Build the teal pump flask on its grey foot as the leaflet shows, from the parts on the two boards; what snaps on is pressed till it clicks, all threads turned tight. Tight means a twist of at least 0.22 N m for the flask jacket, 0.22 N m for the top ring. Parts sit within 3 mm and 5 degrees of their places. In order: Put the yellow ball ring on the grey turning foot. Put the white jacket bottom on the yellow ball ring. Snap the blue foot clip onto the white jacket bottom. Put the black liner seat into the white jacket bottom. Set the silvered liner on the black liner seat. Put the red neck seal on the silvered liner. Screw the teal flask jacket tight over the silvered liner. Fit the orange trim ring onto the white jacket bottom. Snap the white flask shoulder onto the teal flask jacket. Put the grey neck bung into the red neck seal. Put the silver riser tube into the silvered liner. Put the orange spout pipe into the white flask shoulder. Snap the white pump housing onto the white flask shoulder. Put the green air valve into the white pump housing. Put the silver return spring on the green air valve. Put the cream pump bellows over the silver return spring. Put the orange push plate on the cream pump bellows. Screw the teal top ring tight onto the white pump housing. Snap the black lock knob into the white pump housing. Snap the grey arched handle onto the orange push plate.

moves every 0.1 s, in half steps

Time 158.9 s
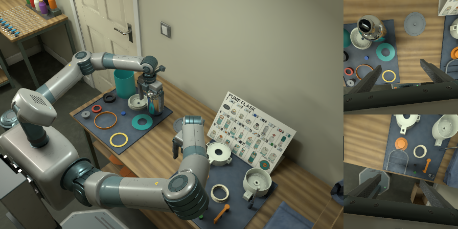C548 R524773423500600500579500438128e514684341 L477788529500600500578500438128e394731544

R497498499 L496498499
L484510497500498500500
L465528490500494500500
L438556482500486500500
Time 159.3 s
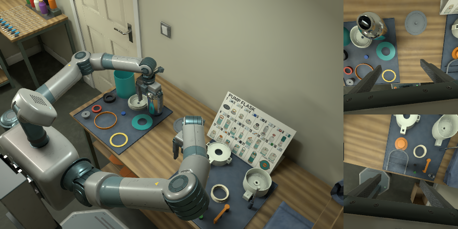C548 R524773423500600500579500438128e514684341 L474791528500600500580500440128e392732545

L412580473500480500500
L391600467500476500500
L382610463500476500490
L375616461498474501500e409568537
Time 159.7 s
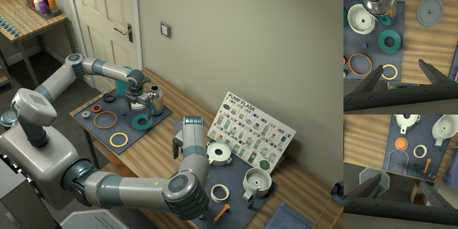C548 R524773423500600500579500438128e514684341 L458807523500600501587500450118e380741552

L374616459498474501500
L374616459498474501500
L377614461498474501500
L389602465498476501500
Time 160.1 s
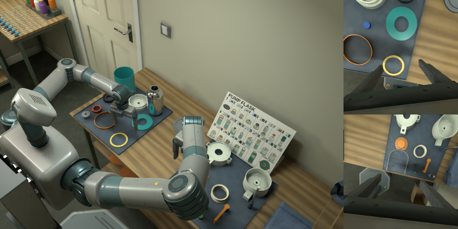C548 R524773423500600500579500438128e514684341 L438826517500600500593500464118e365752556

L407584470500480500500
L435558478500486500500
L464532486
hold
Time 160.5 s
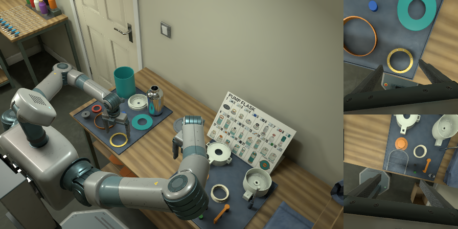C548 R524773423500600500579500438128e514684341 L429835514500600501596500471118e356760557

hold
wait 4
L496498499
L496496499
hold
